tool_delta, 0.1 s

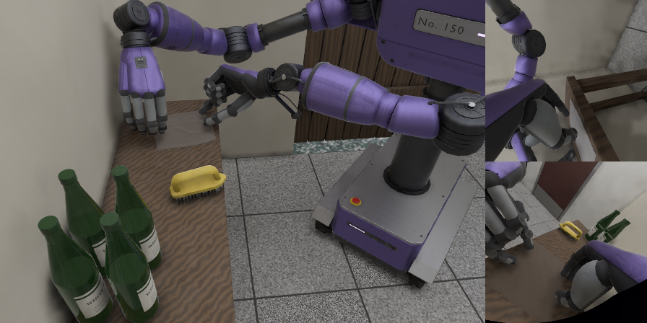R -287 702 1007, -4 100 -2, 30 -1 -95, 45, tips 26 47 217, 37 117 219, 7 118 219, -22 118 213, -48 122 191. L -121 706 1058, -80 55 -23, 29 2 -96, 22, tips 27 -48 217, 27 -117 219, 11 -76 129, -17 -70 115, -37 -68 104. Camera 748, 0 66 75, 100 0 0

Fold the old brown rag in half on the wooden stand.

R500500506500500500501t500499500i500500500m500500500r500501500l500500500 L507499505500500500502t500502500i500500500m500500501r500500501l500500501
